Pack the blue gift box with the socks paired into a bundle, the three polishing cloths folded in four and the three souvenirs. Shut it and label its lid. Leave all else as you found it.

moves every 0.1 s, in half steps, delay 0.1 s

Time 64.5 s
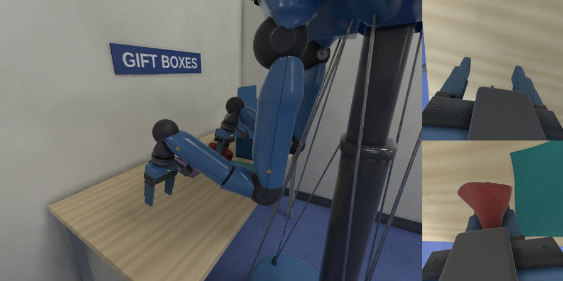C519 R508587445470595496552520583028e591576456 L456596389478597506557508582070e537577370

B500491500
B499492500
R500500500 B499493500
B500494500
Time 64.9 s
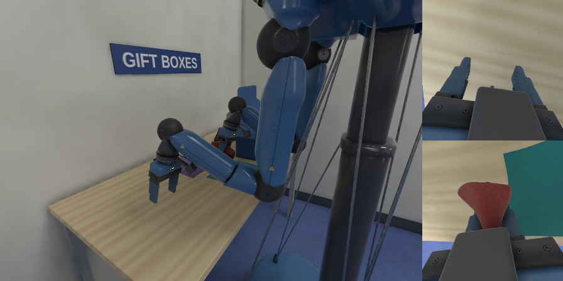C519 R510587448470595496552520583028e594576459 L458596392478597506556508582070e540577373

B500495500
B499496500
B500497500
hold
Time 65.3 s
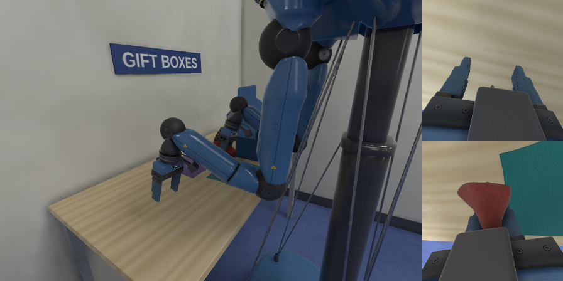C519 R512587450470595496552520583028e595576460 L460596394478597506556508582070e541577374

B500498500
B499496500
B499494501
B500492500
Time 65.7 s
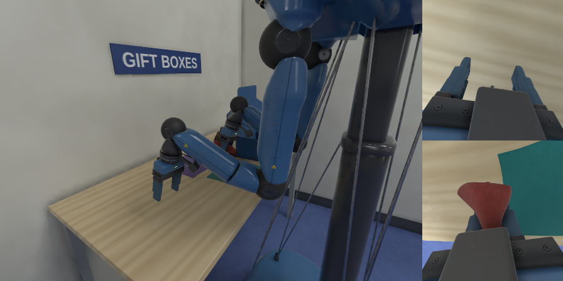C519 R512587451470595496552520583028e596576461 L460596394478597506557508582070e542577375

B500491500
B499492500
B499494500
B500496500
